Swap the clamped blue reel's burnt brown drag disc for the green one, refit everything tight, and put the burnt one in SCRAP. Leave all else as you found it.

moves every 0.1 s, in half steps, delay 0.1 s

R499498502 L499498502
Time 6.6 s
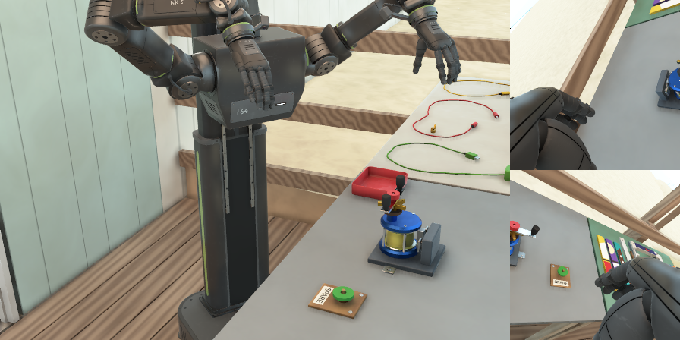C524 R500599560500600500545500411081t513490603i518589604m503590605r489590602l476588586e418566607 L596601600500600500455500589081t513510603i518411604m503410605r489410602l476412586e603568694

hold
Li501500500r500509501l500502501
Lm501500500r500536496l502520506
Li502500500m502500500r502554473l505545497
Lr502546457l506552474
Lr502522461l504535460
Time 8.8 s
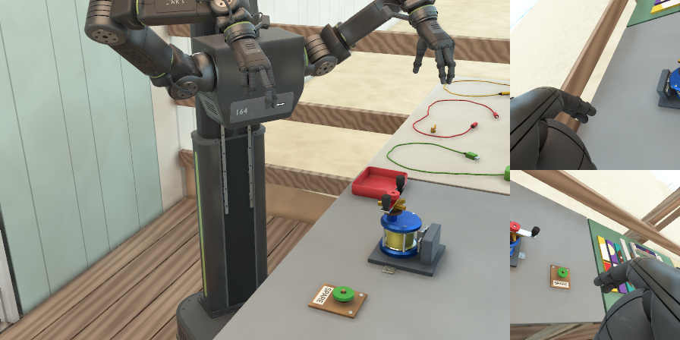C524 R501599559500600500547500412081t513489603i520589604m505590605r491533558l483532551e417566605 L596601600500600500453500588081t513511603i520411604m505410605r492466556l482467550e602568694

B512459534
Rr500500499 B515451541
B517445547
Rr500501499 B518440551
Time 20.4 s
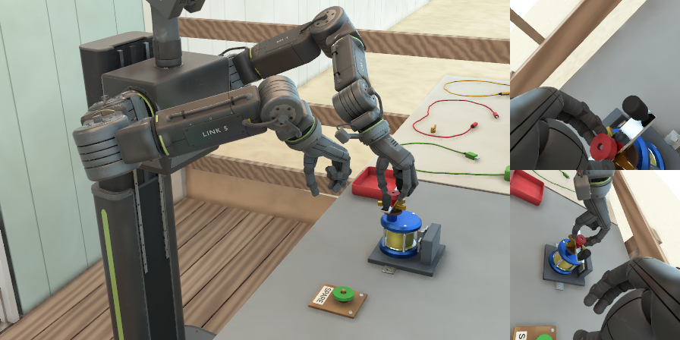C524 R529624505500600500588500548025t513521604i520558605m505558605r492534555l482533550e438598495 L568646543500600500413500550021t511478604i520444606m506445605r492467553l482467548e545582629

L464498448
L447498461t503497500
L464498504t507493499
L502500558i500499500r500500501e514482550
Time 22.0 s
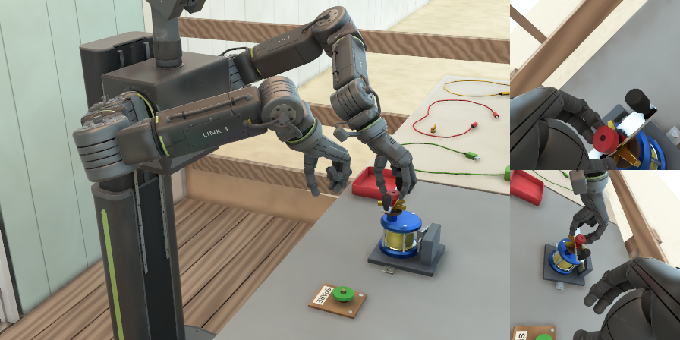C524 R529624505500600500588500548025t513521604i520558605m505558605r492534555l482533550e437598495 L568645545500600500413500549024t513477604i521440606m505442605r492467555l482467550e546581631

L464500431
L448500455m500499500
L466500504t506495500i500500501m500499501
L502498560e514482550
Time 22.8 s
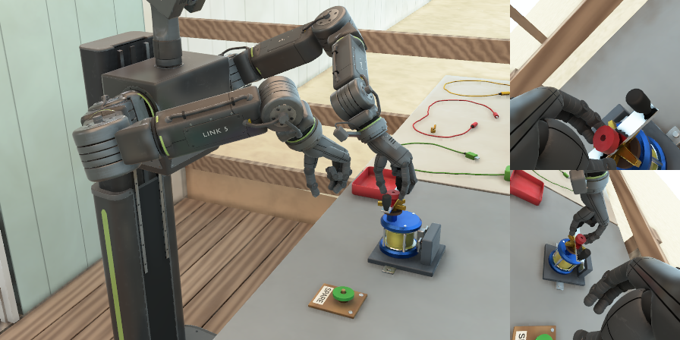C524 R529624505500600500588500548025t513521604i520558605m505558605r492534555l482533550e437598495 L568645545500600500413500549024t513477604i521440607m505442606r492467555l482467550e546581631

L464500431i500501499
L448500457e477498455
L464500504t507495500e499498502
L502498560t503497500e526502555
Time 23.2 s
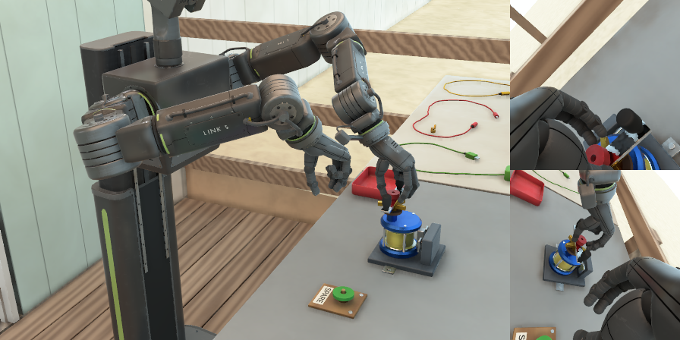C524 R529624505500600500588500548025t513521604i520558605m505558605r492534555l482533550e438598495 L566645538500600501413499549023t510480605i520444605m505444605r492467555l482467550e544583624

L534496576t501499500
L551498554
L533500505m499506499
L495498447i498505500m500501500
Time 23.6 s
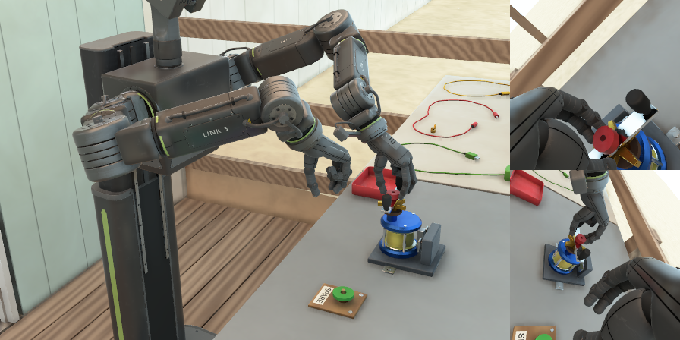C524 R529624505500600500588500548025t513521604i520558605m505558605r492534555l482533550e437598495 L568645545500600500413500549024t513478605i521440606m505443605r492467555l482467550e547584632

L464498431i499501500
L448500455
L466500505e494488502
L502498560
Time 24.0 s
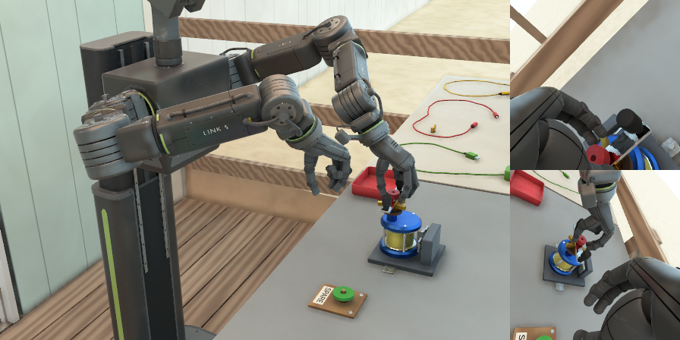C524 R529624505500600500588500548025t513521604i520558605m505558605r492534555l482533550e438598495 L566645538500600501413499549023t511480605i520444605m505444605r492467555l482467550e545586625

L525496568
L524500533
L510502497m499507498
L497500482i499506499m500502499
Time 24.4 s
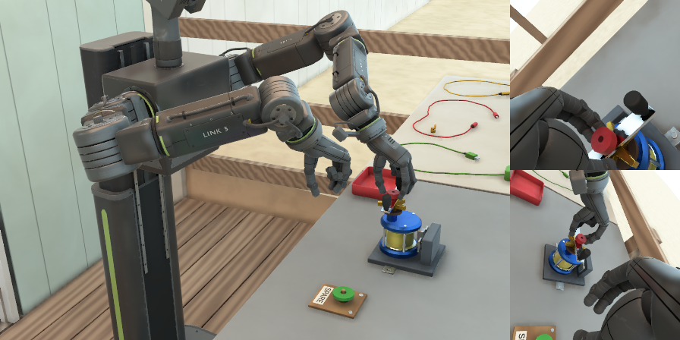C524 R529624505500600500588500548025t513521604i520558605m505558605r492534555l482533550e437598495 L567645544500600500413500549025t513478605i521438606m506442606r492467555l482467550e547584631

Li499506499
Lm500499500
Li500504499
Lm500500501
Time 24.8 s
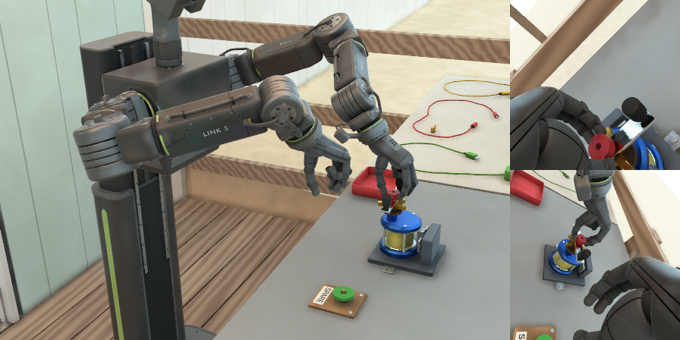C524 R529624505500600500588500548025t513521604i520558605m505558605r492534555l482533550e438598495 L567645542500600500413500549021t513478605i520444605m505444605r492467555l482467550e546585629

L501498504
L517498516
L527498523
L510498493
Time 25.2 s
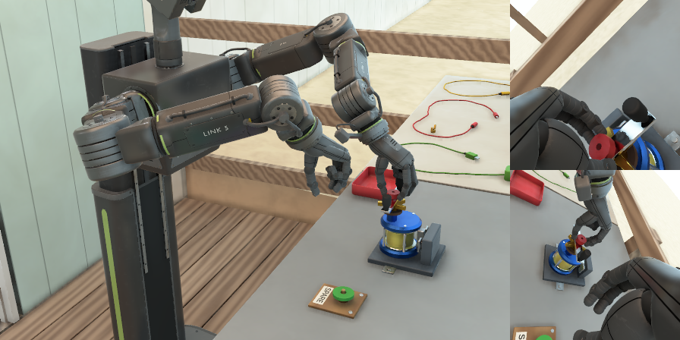C524 R529624505500600500588500548025t513521604i520558605m505558605r492534555l482533550e437598495 L567645542500600500413500549022t513478605i520444605m505443606r492467555l482467550e547585629

L481498455i500501500e479506450
L457498452i500498501
L452498478t504495500
L482500532t504493499
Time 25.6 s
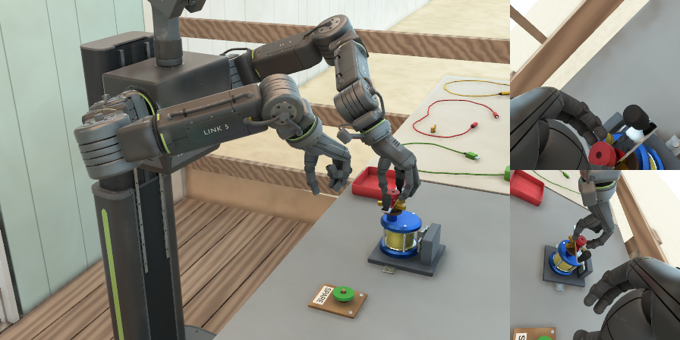C524 R529624505500600500588500548025t513521604i520558605m505558605r492534555l482533550e438598495 L567645539500600500413499549025t510482605i520446605m505444606r492467555l482467550e545585625

L519498574t501498500i500499500
L544498567m500501499
L547500532t500501500
L514500475e490512465
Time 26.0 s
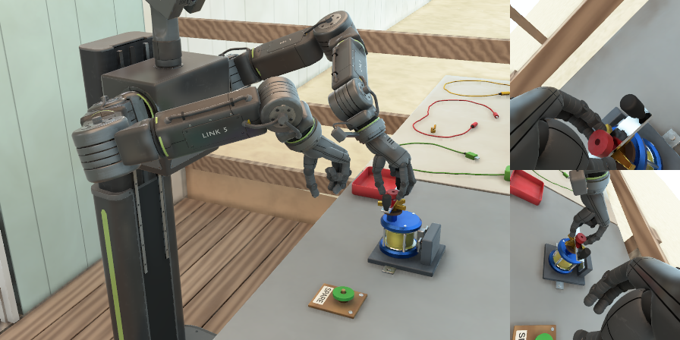C524 R529624504500600500588500548025t513521604i520558605m505558605r492534555l482533550e437598495 L567645544500600500413500549024t513477605i521439606m506441606r492467555l482467550e547584632

L476498432e473510429
L453498438
L449498475
L483500534t504495500
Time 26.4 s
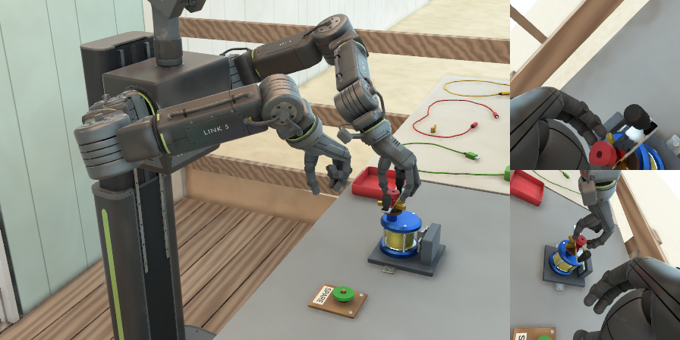C524 R529624505500600500588500548025t513521604i520558605m505558605r492534555l482533550e438598495 L567645539499600500413499549026t509482605i520444605m506444605r492467555l482467550e545585625

L519498576
L546498568
L547500532e510506520
L514498475
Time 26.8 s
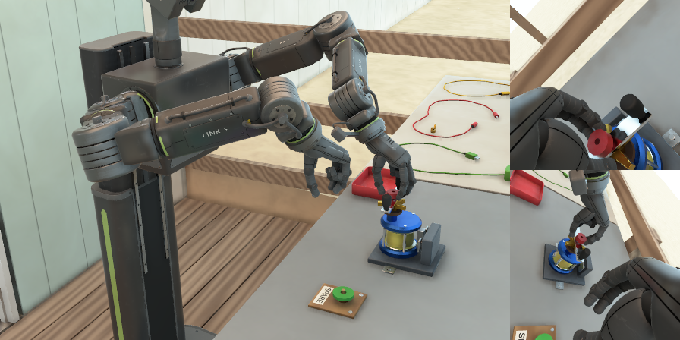C524 R529624504500600500588500548025t513521604i520558605m505558605r492534555l482533550e437598495 L567645544500600500413500549025t513477605i521439606m506441606r492467555l482467550e547584632

L476498432t499501500
L453498438
L451498474t504498500
L485500533t505495499
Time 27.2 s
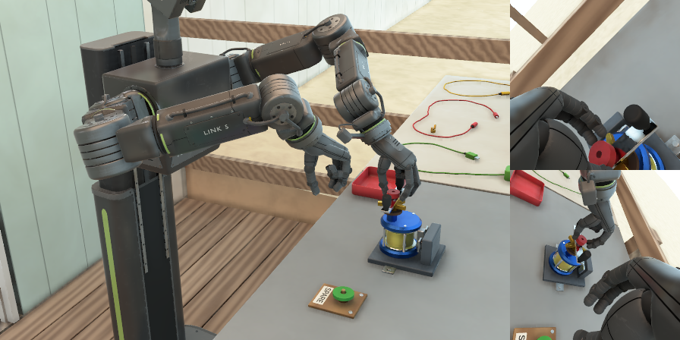C524 R529624505500600500588500548025t513521604i520558605m505558605r492534555l482533550e438598495 L567645539499600500413499549026t509482605i520444605m506444605r492467555l482467550e545585626

L519498576t502498499e522486564
L544498568t500499500
L545498533
L513498473
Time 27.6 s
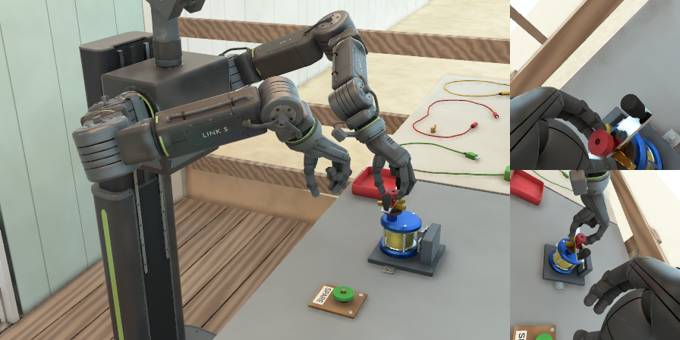C524 R529624504500600500588500548025t513521604i520558605m505558605r492534555l482533550e437598495 L567645544500600500413500549025t513477604i521439606m506441606r492467555l482467550e547583631

L478498431
L453500438
L452500476e484494473
L483500534t505495499e506486527
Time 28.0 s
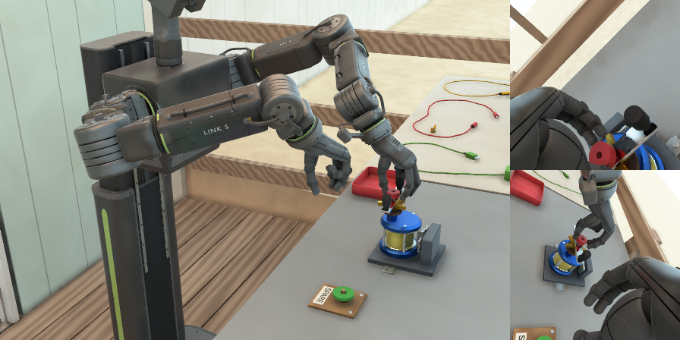C524 R529624505500600500588500548025t513521604i520558605m505558605r492534555l482533550e438598495 L567645539499600500413499549026t509482605i520444605m506444605r492467555l482467550e545586625

L519498576t501499499e521484565
L544496568
L547498532
L514498475
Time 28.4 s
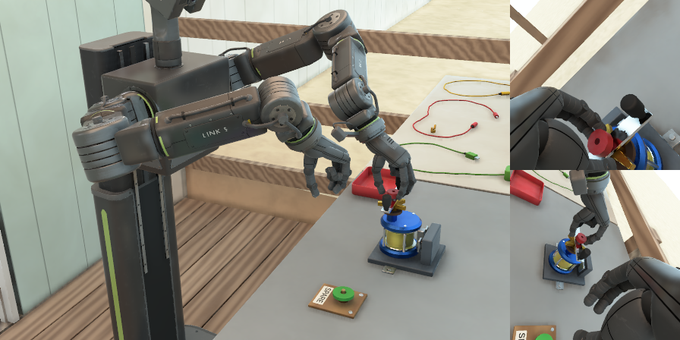C524 R529624504500600500588500548025t513521604i520558605m505558605r492534555l482533550e437598495 L567645544500600500413500549025t513478604i521438606m506441606r492467555l482467550e547583631

L479498433
L453500438
L451500474
L485500533t504495500e506486527
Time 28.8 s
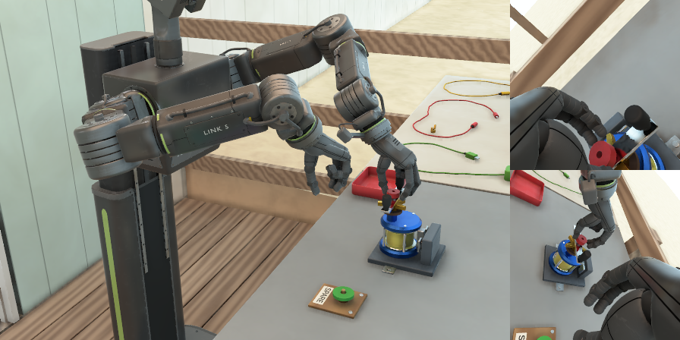C524 R529624505500600500588500548025t513521604i520558605m505558605r492534555l482533550e438598495 L567644539499600500413499549026t509482604i520444605m506444605r492467555l482467550e545585626

L519498576e521484565
L544496568t500499500
L545498533
L513498473
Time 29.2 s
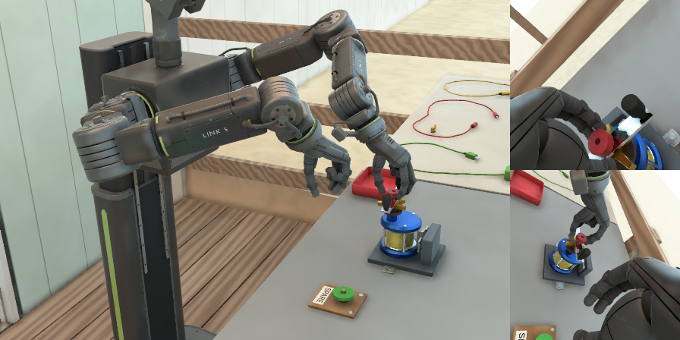C524 R529624504500600500588500548025t513521604i520558605m505558605r492534555l482533550e437598495 L567645544500600500413500549025t513477604i521439606m506441606r492467555l482467550e547583631

L478498431
L453500438
L452500476t504498500e484492473
L485500533t505495500
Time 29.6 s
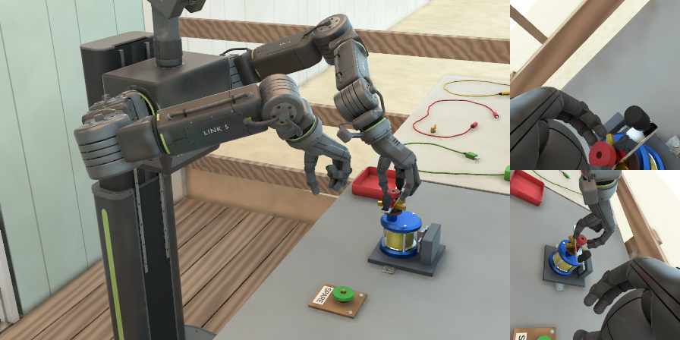C524 R529624505500600500588500548025t513521604i520558605m505558605r492534555l482533550e438598495 L567644539499600500413499549026t509482604i520444605m506444605r492467555l482467550e545585625

L519498576t502498500
L544496567
L545498533
L513498473t499500500i499506499
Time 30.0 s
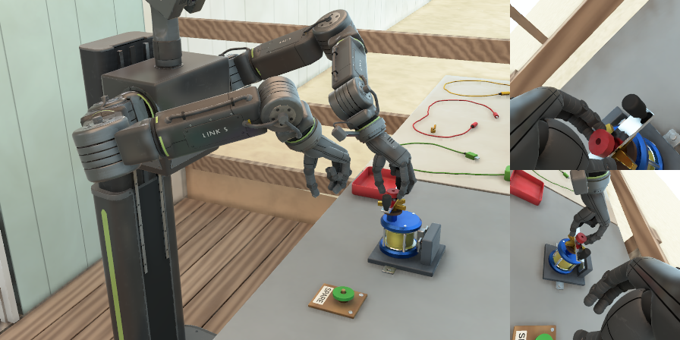C524 R529624505500600500588500548025t513521604i520558605m505558605r492534555l482533550e437598495 L567645545500600500413500549025t513477604i521438606m506442606r492467555l482467550e547583632

L478498431e475514428
L453500438
L452500476t503497500
L485500535t502497500
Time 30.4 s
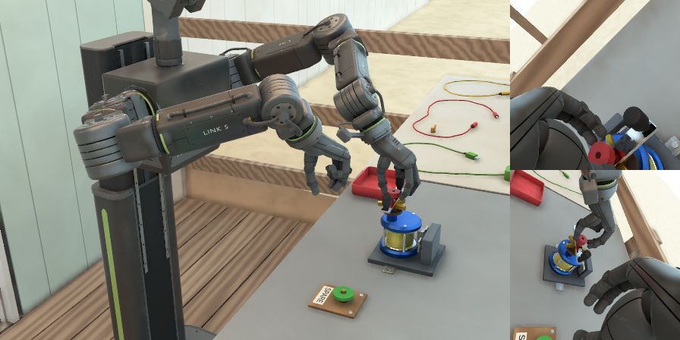C524 R529624505500600500588500548025t513521604i520558605m505558605r492534555l482533550e438598495 L567644539499600500413499549024t511481605i520444605m506444605r492467555l482467550e545585625

L517498574t501499500i500499500
L527498553
L515502510e502506499
L499500484i499506499
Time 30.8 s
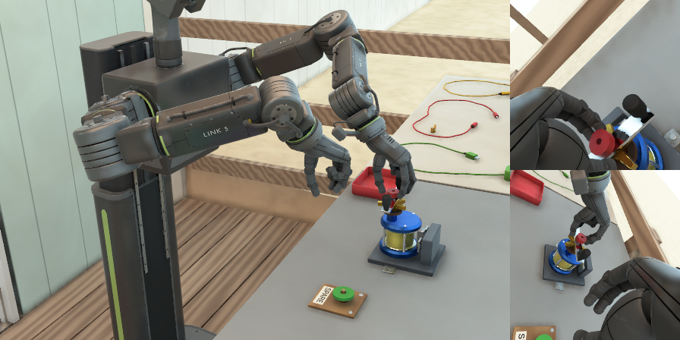C524 R529624505500600500588500548025t513521604i520558605m505558605r492534555l482533550e437598495 L567644544500600500413500549025t513478605i521438606m506441606r492467555l482467550e547583631

L494500479i499505499
Li499505499
hold
Li500503500
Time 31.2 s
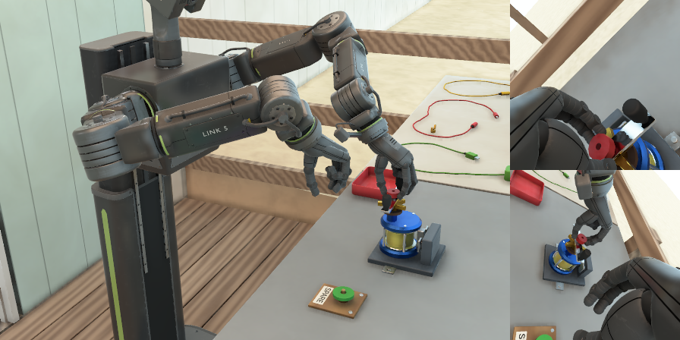C524 R529624505500600500588500548025t513521604i520558605m505558605r492534555l482533550e437598495 L567645542500600500413500549022t513478605i520444605m506444605r492467555l482467550e546584628

hold
Lt500494499i500501500m500502500
Lt501488497i500504499m500505499r500499498l500500498
Lt501484495i499506498m499507497r500500497l501500498
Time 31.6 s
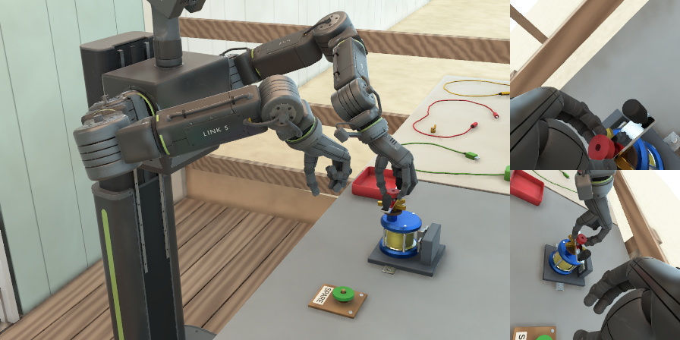C524 R529624505500600500588500548025t513521604i520558605m505558605r492534555l482533550e437598495 L567645542500600500413500549021t513478605i520445605m506444605r492467555l482467550e546584628

hold
L501498504500496500500t501486496i499507498m499508497r500500498l501499498
L501498504500488500500r500500498
L501498504500480500500i499507498r500500498l500500498
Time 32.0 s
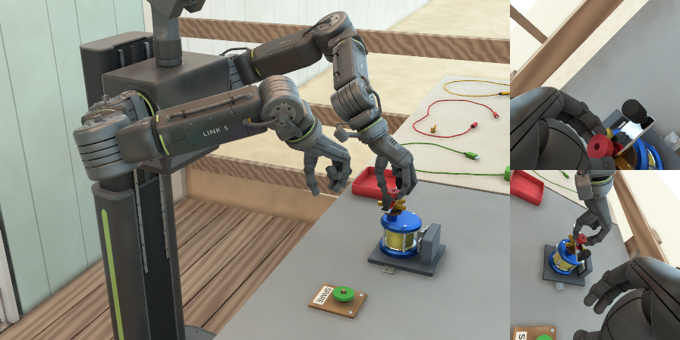C524 R529624505500600500588500548025t513521604i520558605m505558605r492534555l482533550e437598495 L567645542500600500413500548018t513476604i520445605m505444605r492467552l483467548e546584628

L501496504500474500500r500500498l500500498
L499496504499468498500
L499494504499460498500r500500498l500500498
L499490504500462500500
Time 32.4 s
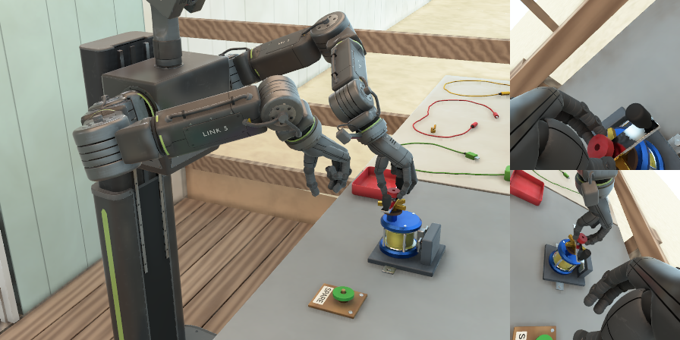C524 R529624505500600500588500548025t513521604i520558605m505558605r492534555l482533550e437598495 L567644542500600500407499537018t513476604i520445605m505445605r492466550l482467545e545584626

L499484502500474500500
L499474502r500499499l500499499
L499464502e489484497
L499464504
